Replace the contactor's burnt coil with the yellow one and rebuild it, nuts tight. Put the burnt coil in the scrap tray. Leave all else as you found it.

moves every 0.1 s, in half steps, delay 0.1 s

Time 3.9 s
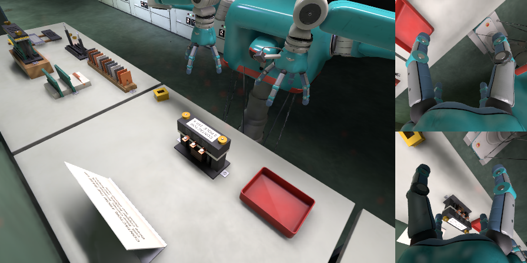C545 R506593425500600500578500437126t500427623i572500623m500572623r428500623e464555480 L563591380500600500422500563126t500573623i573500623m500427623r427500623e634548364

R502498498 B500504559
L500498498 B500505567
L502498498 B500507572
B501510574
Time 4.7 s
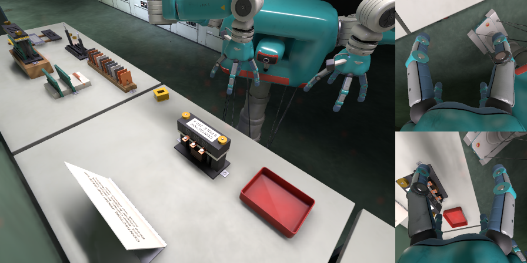C545 R533593399500600500596500473126t500427623i572500623m500572623r428500623e474555433 L603591380500600500404500528126t500573623i573500623m500427623r427500623e676548394

B503522555
B504524542
B504526526
B503528512
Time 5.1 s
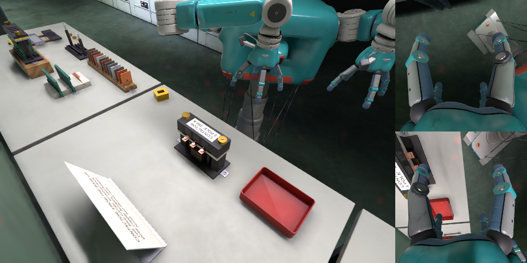C545 R548593391500600500599500490126t500427623i572500623m500572623r428500623e482555416 L620591384499600500401499511126t500573623i573500623m500427623r427500623e688548408

L498496500 B503529502
R498496506 L498496504 B508529501
B519529499
B531529487
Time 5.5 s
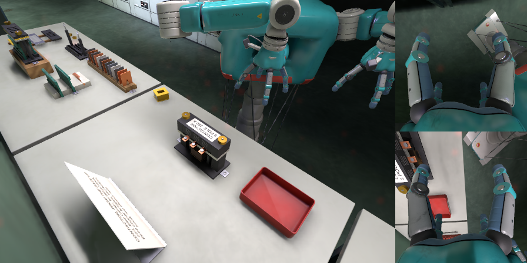C545 R551593388500600500600500493126t500427623i572500623m500572623r428500623e484555408 L623591384500600500400500507126t500573623i573500623m500427623r427500623e690548408

B541528481
B550527479
B558526479
L500496502 B563525478
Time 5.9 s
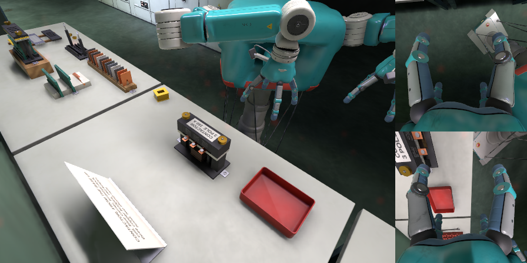C545 R550594368500600500600500494126t500427623i572500623m500572623r428500623e483555387 L623591365500600500400500507126t500573623i573500623m500427623r427500623e689548388

B567523478
B568522478
B566521478
R500496504 B562520478
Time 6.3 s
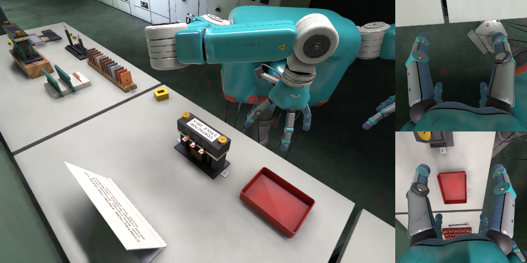C545 R549594340500600500600500494126t500427623i572500623m500572623r428500623e482555359 L621591337500600500400500506126t500573623i573500623m500427623r427500623e688548360

B556520477
B548519477
B538518477
B526518477
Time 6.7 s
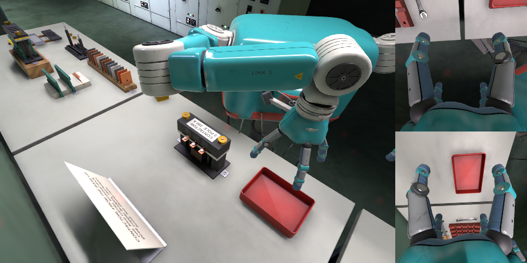C545 R548594318500600501600500495126t500427623i572500623m500572623r428500623e481555340 L620591315500600500400500506126t500573623i573500623m500427623r427500623e687548341

B515518476
B506518472
B502517471
R498498502 B501516475
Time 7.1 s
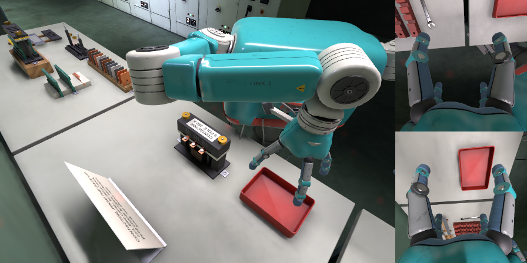C545 R543593316500600500599500490126t500427623i572500623m500572623r428500623e477555342 L615591309500600500401500511126t500573623i573500623m500427623r427500623e683548332

B501515468
R500498502 L500498502 B501514457
B501512450
L498498500 B501511443
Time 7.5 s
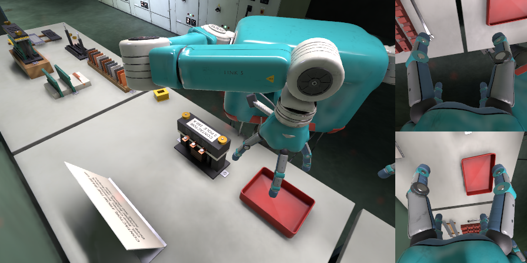C545 R534593320500600500598500479126t500427623i572500623m500572623r428500623e470555355 L605591306500600500402500522126t500573623i573500623m500427623r427500623e673548320

R500498500 B502509435
L498498500 B503507430
B503505425
B503502422
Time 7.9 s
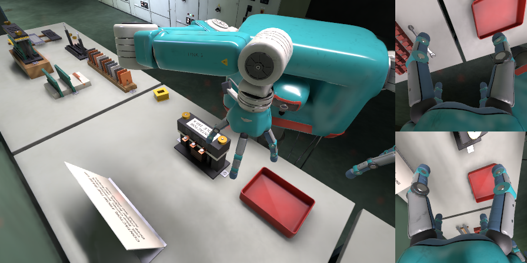C545 R519593331500600500592500460126t500427623i572500623m500572623r428500623e463555378 L585591302500600500409500540126t500573623i573500623m500427623r427500623e654548302

B503500422
R498498500 B503497422
B503494424
L498498502 B503492428
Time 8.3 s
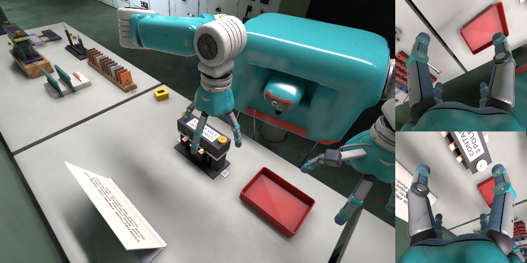C545 R503593346500600500580500440126t500427623i572500623m500572623r428500623e459555405 L562591303500600500420500560126t500573623i573500623m500427623r427500623e628548286

B503489434
B503487442
B502484453
B501482464
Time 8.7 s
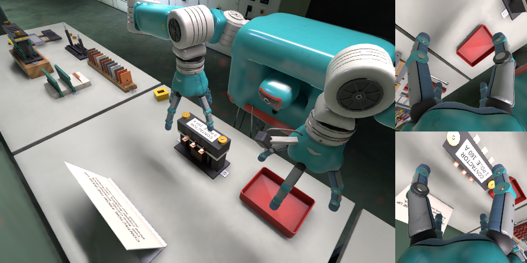C545 R492593360500600500567500425126t500427623i572500623m500572623r428500623e460555425 L540591307500600500434500575126t500573623i573500623m500427623r427500623e604548278

R504496500 B500481471
L504496502 B500479478
R504496502 B500479485
L504496502
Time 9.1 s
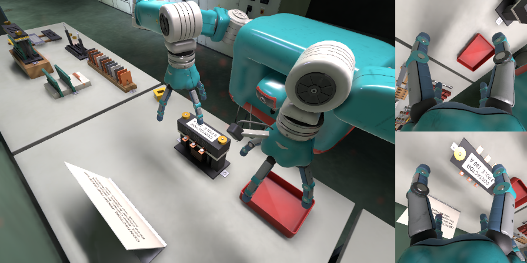C545 R489593366500600500561500421126t500427623i572500623m500572623r428500623e462555431 L534591309500600500439500579126t500573623i573500623m500427623r427500623e597548276

hold
hold
hold
hold
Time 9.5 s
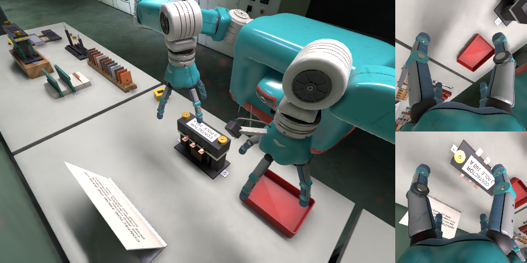C545 R489593366500600500561500421126t500427623i572500623m500572623r428500623e463555432 L534591309500600500440500580126t500573623i573500623m500427623r427500623e597548276

hold
L502498500
hold
hold
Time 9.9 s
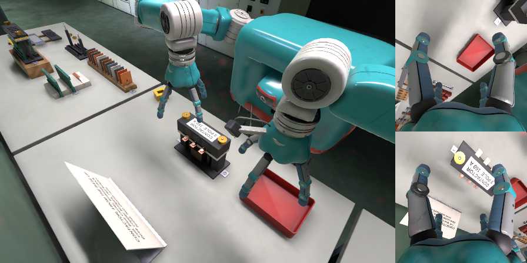C545 R489593367500600500561500420126t500427623i572500623m500572623r428500623e463555432 L534591310500600500440500580126t500573623i573500623m500427623r427500623e597548276

R502498504500506500500t500501500i499500500m500499500r501500500 L500498506500504500500t500499500i499500500m500501500r501500500 B500500500
R503504512500538500500t500509500i491500500m500491500r509500500 L494504524500526500500t500491500i491500500m500509500r509500500
R504510524500574502500t500512500i488500500m500488500r512500500 L489508547500552500500t500488500i488500500m500512500r512500500
R504512522500592502500t500511500i489500500m500489500r511500500 L484512553500574500500t500489500i489500500m500511500r511500500
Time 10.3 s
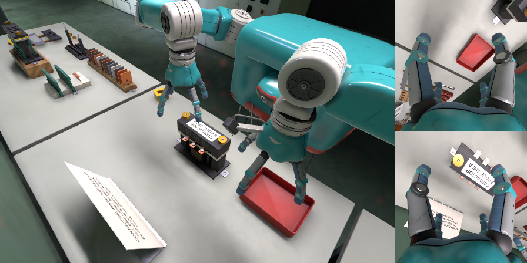C545 R490594369500600500544500410121t500433624i567500624m500567624r433500624e463554436 L533592314500600500452500588121t500567624i567500624m500433624r433500624e593549277

R503512516500596500500t500508499i490500499m500490499r510500499 L483514551500588500500t500492500i489500500m500511500r511500500
R503508518500598500500t500506500i489500500m500489500r511500500 L487514551500592500500t500494500i489500500m500511500r511500500
R505506520498600502500t500505500i489500500m500489500r511500500e499484520 L487510551500594500500t500495500i489500500m500511500r511500500
R503506520500598502500t500505500i488500500m500488500r512500500e499482520 L485508549500594500500t500495500i489500500m500511500r511500500e459512517
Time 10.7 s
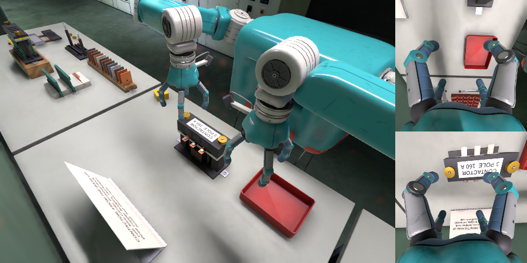C545 R490597372500600500474500403096t500444623i554500623m500554623r446500623e462552439 L529595324500600500514500599096t500556624i554500624m500446624r446500624e583554280

R501508520500598502500t500507500i495500500m500495500r505500500 L483510545500596500500t500494500i491500500m500509500r509500500
R501508518500600500500t500508500i496500500m500496500r504500500 L483510543500596500500t500492500i496500500m500504500r504500500
R503508518500600500500t500509500i496500500m500496500r504500500 L485510543500596500500t500491500i496500500m500503500r504500500
R503508520500600502500t500501500i491500499m500491499r509500499 L487510545500596500500t500498500i492500499m500508499r508500499
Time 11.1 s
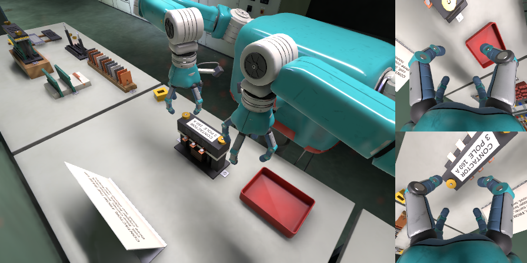C545 R490600376500600500416500446081t500452623i546500623m500546623r454500623e461550443 L525598334500600500575500566080t500548624i545500624m500455624r455500624e575557284

R503508520500598502500t500518497i468500491m500468491r532500491 L487510545500594500500t500483497i469500491m500532491r531500491
R503508518500598500500t500504499i495500499m500495499r505500499e503484518 L485510547500594500500t500497500i501500500m500500499r499500500
R503510520500598500500t500501500i508500501m500508501r492500501 L483512549500594500500i508500501m500492501r492500501e464510529
R504510522500590502500t500494501 L484512553500594500500e460508535
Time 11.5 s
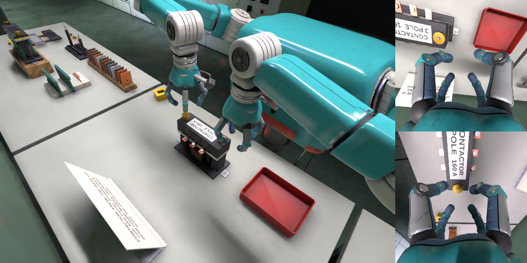C545 R490602380500600500401500515053t500462622i529500621m500529621r471500621e462547446 L522601343500600500600500502056t500539623i531500622m500469621r469500622e566561290

R504510522500580502500 L482512557500592500500
R503506516500548500500 L483510551500574500500
L489508539500550500500
R502498500500502500500 L496504522500524500500
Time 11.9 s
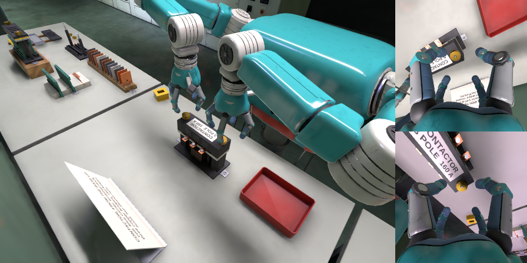C545 R491604383500600500419500558071t500458623i542500623m500542623r458500623e462546449 L518604354500600500584500445071t500542624i542500623m500458623r458500623e559563297

R502498500 L501500508500508500500
hold
hold
hold
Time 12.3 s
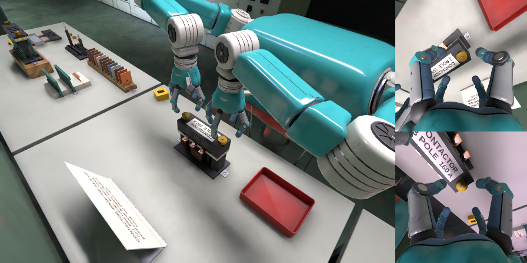C545 R491604383500600500419500558071t500458623i543500623m500543623r457500623e462546449 L518604356500600500579500439072t500542624i542500623m500458623r458500623e558563298

hold
L502496502
hold
L502496502
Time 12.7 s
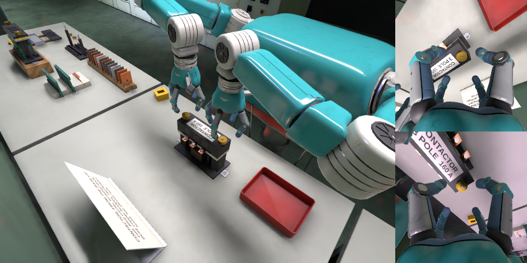C545 R491604383500600500419500558071t500458623i543500623m500543623r457500623e462546449 L518604356500600500580500439072t500542624i542500623m500457623r458500623e558563298

L502496502
hold
hold
R502506498500504500500t500505500i495500500m500495500r505500500 L502508502500506500500t500495500i495500500m500505500r505500500
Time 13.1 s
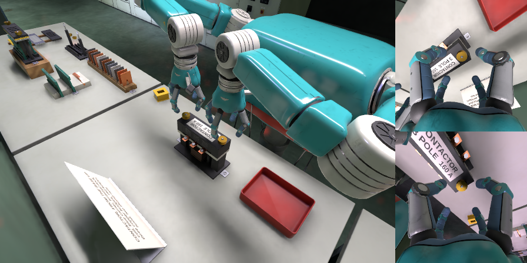C545 R491604383500600500419500558071t500458623i543500623m500543623r457500623e462546449 L518604356500600500580500439072t500542624i542500623m500457623r458500623e558563298

R502516494500508500500 L502518500500510500500
R502524494500512502500t500505500i495500500m500495500r505500500 L502528498500516500500t500495499i495500500m500505500r505500500
R502528494498514502500t500505500i495500500m500495500r505500500 L502534498500518500500t500494499i495500500m500505500r505500500
R502524496t500505500i495500500m500495500r505500500 L502530500500512500500t500495500i495500500m500505500r505500500
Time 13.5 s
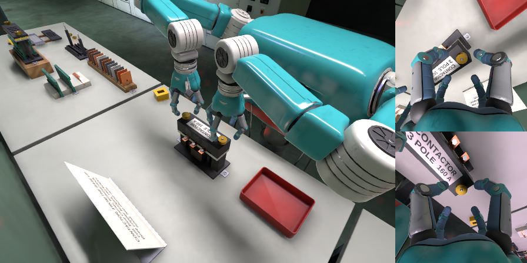C545 R491608382500600500423499563062t500463623i538500623m500538623r462500623e461548447 L518609356500600500574500432062t500537623i538500623m500462623r462500623e558567297

R502518500t500505500i495500500m500495500r505500500 L500522502t500495500i495500500m500505500r505500500
R502514502500502500500t500505500i495500500m500495500r505500500 L502516502t500496500i495500500m500505500r505500500
R502510502t500505500i495500500m500495500r505500500 L502510502t500495500i495500500m500505500r505500500
R500508500500500500500t500505500i495500500m500495500r505500500 L502508500t500495500i495500500m500505500r505500500
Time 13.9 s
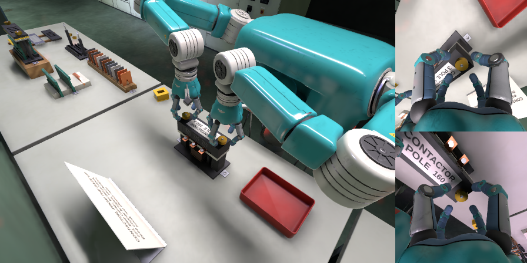C545 R491613381500600500425500566050t500469623i532500623m500532623r468500623e461550446 L518614356500600500571500430050t500531623i532500623m500468623r468500623e558569297

R500506500t500505500i495500500m500495500r505500500 L502508500t500495500i495500500m500505500r505500500
R502504500t500505500i495500500m500495500r505500500 L502504500500502500500t500495500i495500500m500505500r505500500
R502500502t500505500i495500500m500495500r505500500 L500500502t500495500i495500500m500505500r505500500
Rt500505500i495500500m500495500r505500500 Lt500495500i495500500m500505500r505500500
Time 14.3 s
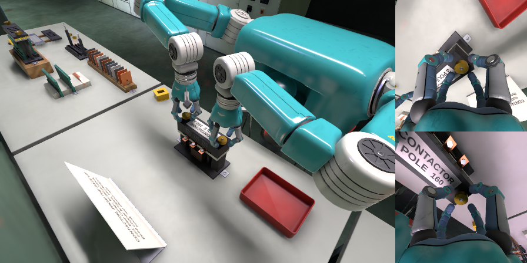C545 R491615381500600500424500566038t500475623i527500623m500527623r473500623e460550446 L518616356500600500571500429038t500525623i527500623m500473623r473500623e558570297

Rt500505500i495500500m500495500r505500500 L502498502t500495500i495500500m500505500r505500500
Rt500505500i495500500m500495500r505500500 Lt500495500i495500500m500505500r505500500
Rt500505500i495500500m500495500r505500500 Lt500495500i495500500m500505500r505500500
Rt500505500i495500500m500495500r505500500 Lt500495500i495500500m500505500r505500500
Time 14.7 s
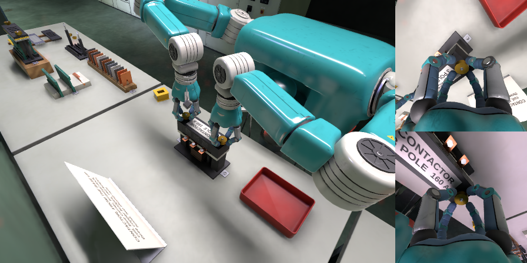C545 R491615381500600500424500565027t500481623i521500623m500521623r479500623e460550446 L518616356500600500571500429027t500519623i521500623m500479623r479500623e558570297

Rt500500499i495500500m500495500r505500500 Lt500501500i495500500m500505500r501500500
Rt500499500i495500500m500500499r501500500 Li495500500m500501500
Rt500504498i496500498m500495498r504500498 Lt500499499i499500499m500502499r502500499
Rt500511496i489500494m500488494r512500494 Lt500492497i492500496m500509496r510500496
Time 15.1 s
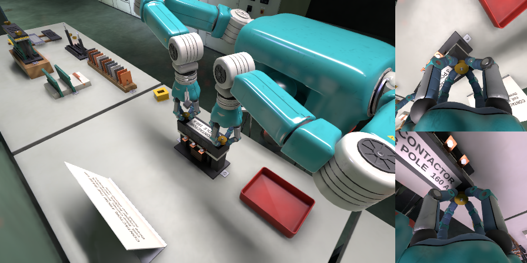C545 R491615381500600500424500565025t500481623i518500624m500520623r481500624e460550446 L518616356500600500571500429025t500520624i517500624m500481624r479500624e558570297

Rt500512495i486500492m500484493r515500492 Lt500488495i486500493m500515493r516500493
Rr515500493 Li486500493m500516493r516500493
Lm500515493
Lr516500493
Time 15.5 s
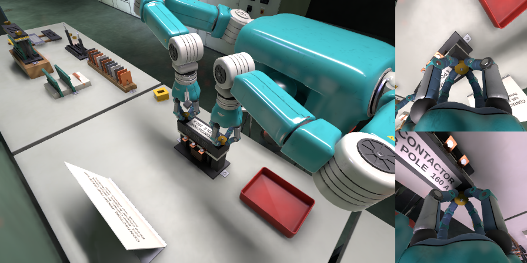C545 R491615381500600500424500565021t500484623i517500623m500518623r482500623e460551446 L518616356500600500571500429021t500517623i516500623m500482623r481500623e558570297

Rm500485493
hold
Rt500511495i486500493m500484493r515500493
Rm500484492
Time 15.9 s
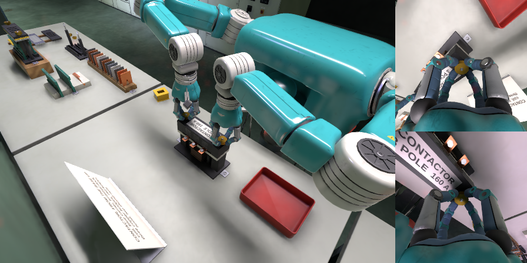C545 R491615381500600500424500565021t500484623i517500623m500518623r482500623e460551446 L518616356500600500571500429021t500517623i516500623m500482623r481500623e558570297

R502496502500492500500i485500493m500483492 L500496502500492500500
R500496502500450500500t500512494r516500492 L500496500500450502500
R500496502500406498500i484501492m500483491 L500496500500404502500
R502496502500384498500t500513494r517501492 L500496500500384502500t500489495i486500493m500516492r516500492
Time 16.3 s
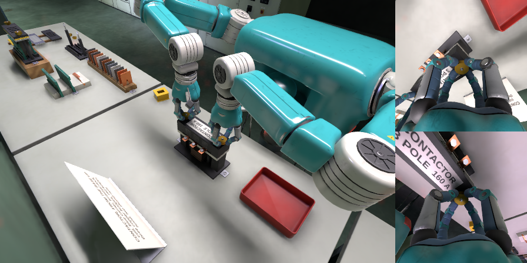C545 R491615381500600500411500545021t500484623i517500623m500518623r483500623e460552446 L518616356500600500586500449021t500517623i516500623m500482623r481500623e559570297

R500496502500378500500t500513493i483501491m500482490r517501491e496510502 L500496500500378500500t500488494i484500492m500518491r518500491
R500496502500380500500i483501491m500482491 L502496500500378500500t500486494i483499491m500520490r520499490
R502496500500378498500t500514493i482501491r518501491 L502496500500378500500t500486493i482499490m500521489r521499489
R502496500500378498500t500514492m500481490 L502496500500380502500i482499490r521499489
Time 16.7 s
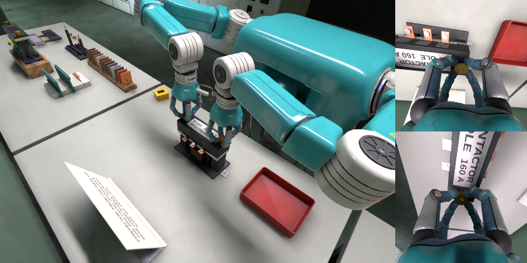C545 R491615382500600500409500459020t500484623i517500623m500518623r483500623e459555446 L518616356500600500594500535021t500516623i516500623m500482623r481500623e559568297

R502496500500378500500i482501491e498510498 L502496500500378502500i482499490m500521489r521499489
R502496500500378500500r518501490 L504496500500378500500
R502496500500380500500 L504496500500380500500
R502496500500378498500 L504496500500378500500
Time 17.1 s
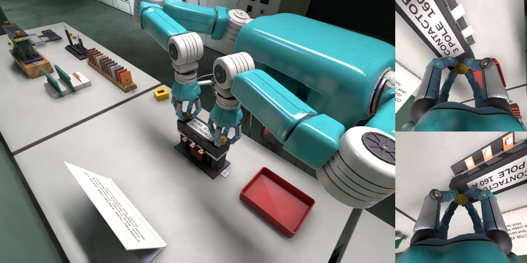C545 R491615382500600500475500403020t500484623i517500623m500518623r483500623e459558446 L517616356500600500531500595021t500516623i516500623m500482623r482500623e559567297

R502496500500378498500e498512500 L504496502500378500500i482499490m500521488r520499489
R502496500500380500500 L504496502500380500500i482499490r520499489
R504496500500378500500 L506496502500378502500i482499490r520499489
R504496500500378500500 L506496504500378502500i482498490r520498489
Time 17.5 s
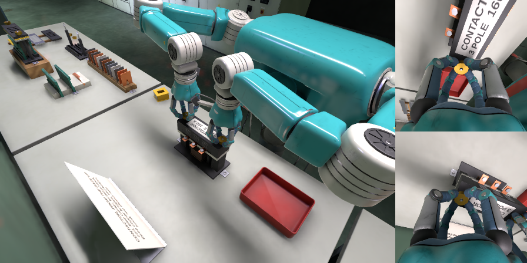C545 R490615382500600500560500420020t500484623i517500623m500518623r483500622e458561446 L517616356500600500446500584021t500516623i516500623m500482623r482500623e559565296

R504496500500378498500e500510496 L504496504500378500500i482498491r520498490
R504496500500378498500 L504496504500378500500i482498490r519498490
R504496500500378498500 L504496504500380500500i482498490m501521489r519498490
R504496500500378500500e500508496 L504496504500380502500i481498490m501521489r519498490
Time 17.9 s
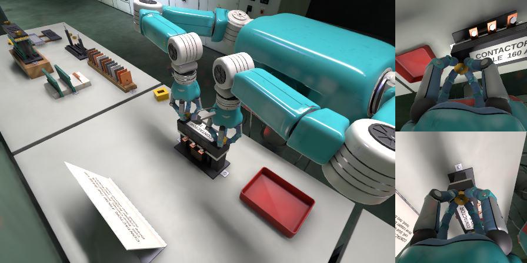C545 R490615382500600500600500497020t500484623i517500623m500518623r483500622e458564446 L517616355500600500400500509021t500516623i516500623m500482623r482500623e559562297

R504496502500378500500t500515492i482501490r517501491 L502496504500378502500i481498490m501521489r519498490
R504496502500378498500 L502496504500378500500i481498490m501521489r519498490
R504496502500378498500 L502496504502378500500i482498490m501521489r519498490
R504496502500378498500e500506498 L502496504500380502500i481498490m501521489r519498490
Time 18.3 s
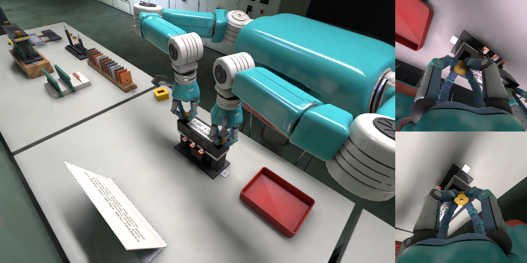C545 R490615381500600500565500576020t500484623i517500623m500518623r483500622e457566446 L518616356500600500430500428021t500516623i516500623m500482623r482500623e560560297

R504496502500378500500 L502496504500380502500i481498490m501521489r519498491
R502496502500380498500 L502496504500380502500i481498490m501521488r519498490
R502496502500388498500 L502498504500386500500t500486492i481498490m501520489r519498490
R502496502500428500500 L500498502500428500500i482498490m501520489r519498490
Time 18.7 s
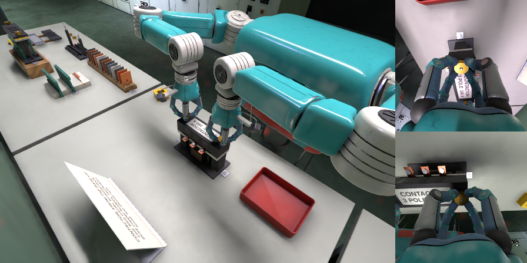C545 R491615381500600500482500598020t500484623i517500623m500518623r483500622e457568445 L518616356500600500511500401020t500516623i516500623m500483623r482500623e560556297

Ri483501491m501480490r517501492 L500496502500474500500i482498490m502520489r519498490
R502496502500496500500i483501491m501480490r517501492 Li482498490m502520489r519498490
Ri483501490m501480489r517501491 Li482497490m502520489r519497490
Rt500511495i487501494m501485493r513501494 Lt500489495i486498493m501516492r514498493
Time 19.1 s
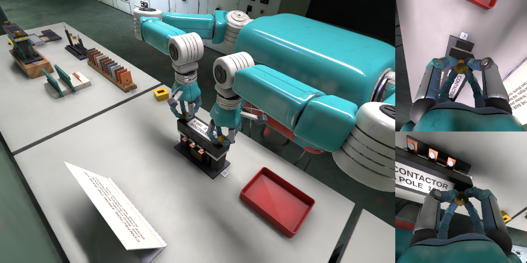C545 R491615381500600500461500592020t500484623i517500623m500518623r483500623e457568445 L518616356500600500533500405021t500517623i516500623m500483623r482500623e560556298

Rt500504498i495500498m500495498r505500498 L502498502500502502500t500496498i495499498m501506498r505499498
Rt500499500i501500500m500501500r499500500 L502498502500506502500t500501500i501500500m500499500r499500500
R502498502500502500500t500498500i502500500m500502500r498500500 L502498502500512500500t500502500i502500500m500498500r498500500
R502498502500506500500t500497500i503500500m500503500r497500500 L500498502500524498500t500503500i503500500m500497500r497500500
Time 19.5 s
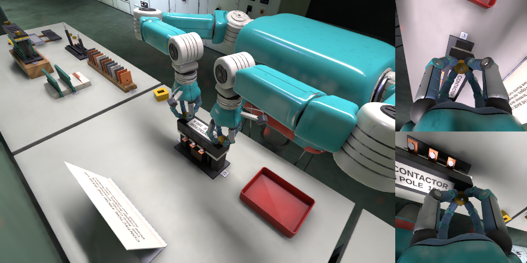C545 R491614381500600500461500592024t500483623i519500623m500520623r481500623e457568445 L518615356499600500530500404024t500518623i518500623m500481623r480500623e560556297

R500498502500512500500t500497500m500503500r497500500 L500498502500560500500t500503500i503500500m500497500r497500500
R500498502500524500500i502500500 L502498500500598500500i503500500
R502498502500562500500t500498500m500501500 L502498500500616500500r499500500
R502496502500598502500t500498500i501500500e500488502 L502498502500618500500
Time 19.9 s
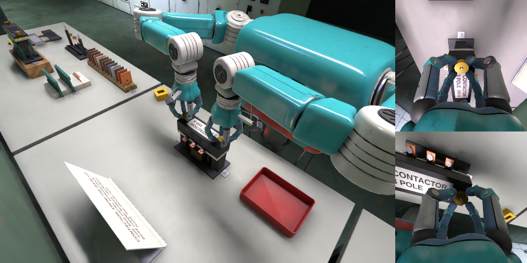C545 R491615382500600500476500597030t500479623i521500623m500522623r479500623e457568445 L518616356500600500477500403030t500522623i521500623m500478623r478500623e560559297

R502496500500616502500i501500500r499500500 L502496502500618500500t500501500i501500500m500499500
R500498500500620502500i501500500 L502496502498620500500
R500500502500620502500e500488504 L502498500498620498500i501500500
R500496502500620502500 L500498500500620498500
